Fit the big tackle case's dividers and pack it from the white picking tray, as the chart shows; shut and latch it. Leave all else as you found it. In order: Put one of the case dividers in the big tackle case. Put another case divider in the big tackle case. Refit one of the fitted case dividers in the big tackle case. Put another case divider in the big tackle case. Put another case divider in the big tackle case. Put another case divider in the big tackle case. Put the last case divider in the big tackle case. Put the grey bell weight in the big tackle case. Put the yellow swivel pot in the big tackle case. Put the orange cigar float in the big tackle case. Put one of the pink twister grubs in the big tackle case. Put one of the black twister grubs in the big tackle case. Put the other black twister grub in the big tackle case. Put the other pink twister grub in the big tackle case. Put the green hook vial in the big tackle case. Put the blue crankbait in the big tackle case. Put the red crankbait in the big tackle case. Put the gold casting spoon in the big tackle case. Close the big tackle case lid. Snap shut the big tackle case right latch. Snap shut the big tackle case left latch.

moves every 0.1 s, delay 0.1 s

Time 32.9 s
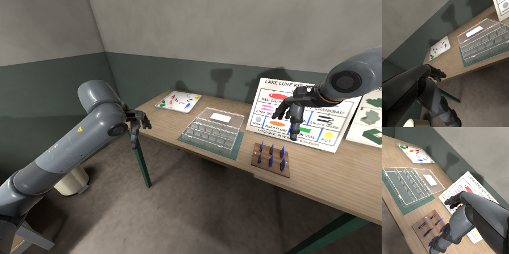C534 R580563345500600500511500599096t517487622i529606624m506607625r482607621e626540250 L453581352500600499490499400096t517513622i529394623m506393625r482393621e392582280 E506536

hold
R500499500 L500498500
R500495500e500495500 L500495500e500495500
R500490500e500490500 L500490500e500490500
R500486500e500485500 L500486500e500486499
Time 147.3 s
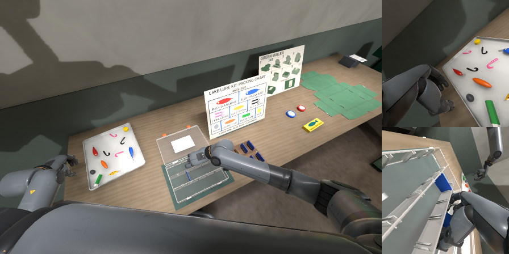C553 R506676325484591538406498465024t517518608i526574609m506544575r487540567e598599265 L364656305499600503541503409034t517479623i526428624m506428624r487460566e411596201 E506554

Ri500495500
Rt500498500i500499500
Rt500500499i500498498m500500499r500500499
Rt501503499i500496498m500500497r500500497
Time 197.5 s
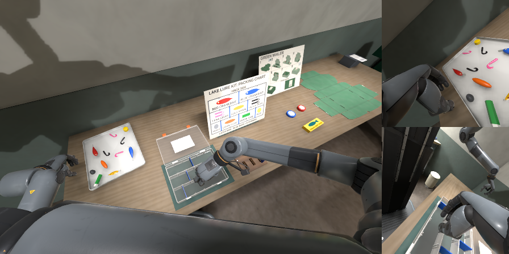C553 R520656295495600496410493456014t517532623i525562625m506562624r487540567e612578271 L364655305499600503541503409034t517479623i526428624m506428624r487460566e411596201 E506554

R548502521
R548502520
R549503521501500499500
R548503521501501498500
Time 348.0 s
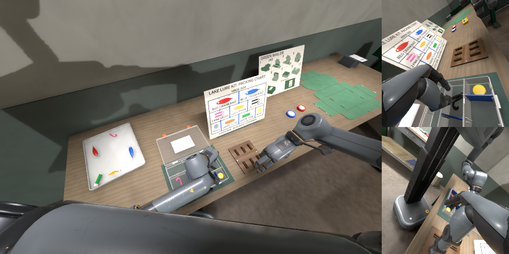C553 R584640307495600495409493460096t517487622i529605624m506607625r487540566e628555250 L525663317506600504444507417004t517468624i525440625m506456575r487460567e435619244 E506554

L454483514500498500500t500503500i500497500
L449493516500496500500
L447498516500495500500
L447499515500495500500
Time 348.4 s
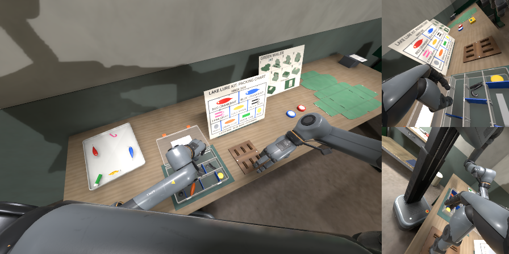C553 R584640307495600495409493460096t517487622i529605624m506607625r487540566e628554250 L508655322506600504447507416007t516470624i525437625m506456575r487460567e423616243 E506554

L448499515500496500500
L447499516500496501500
L446499517500495501500
L447499516500495500500
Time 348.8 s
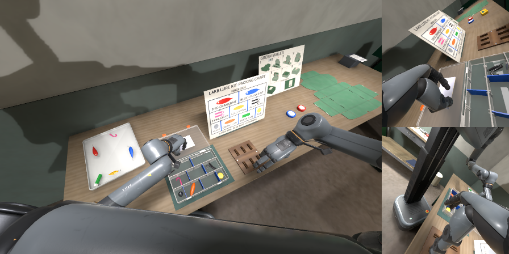C553 R584640307495600495409493460096t517487622i529605624m506607625r487540566e628554250 L485654329506600505453507412008t516471624i525437625m506456575r487460567e409610240 E506554

L448498516500495500500
L447498516500495500500e474479498
L447499516500495500500e475478499
L447499516500495501500
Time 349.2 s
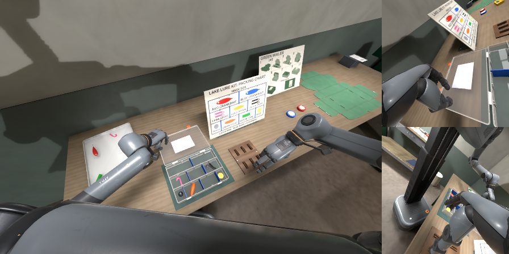C553 R584640307495600495409493460096t517487622i529605624m506607625r487540566e628554250 L462654336506600505459507409008t516471624i525437625m506456575r487460567e398602238 E506554

L447499516500495501500
L447499516500495500500
L447498516500495500500
L447498516500495500500
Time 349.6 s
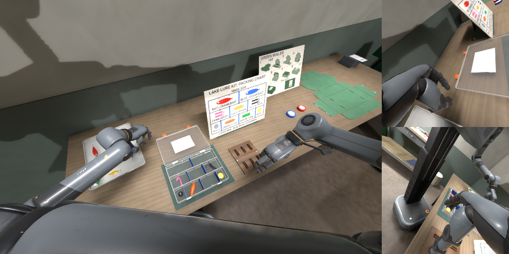C553 R584640307495600495409493460096t517487622i529605624m506607625r487540566e628554250 L439653343505600505466507406008t516471624i525437625m506456575r487460567e389593238 E506554

L447499516500495500500
L447499516500496501500
L447498516500496501500
L447498517500495500500
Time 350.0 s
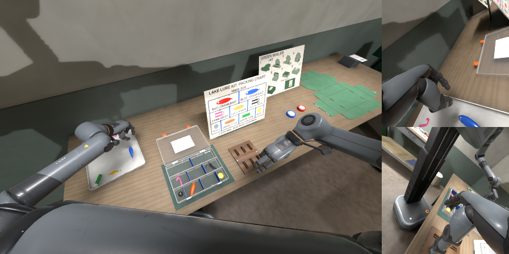C553 R584640307495600495409493460096t517487622i529605624m506607625r487540566e628554250 L416653350505600506473507404008t516471624i525437625m506456575r487460567e383584241 E506554

L447499516500495500500
L447499516500495500500
L447498516500495500500
L450499516500495501500
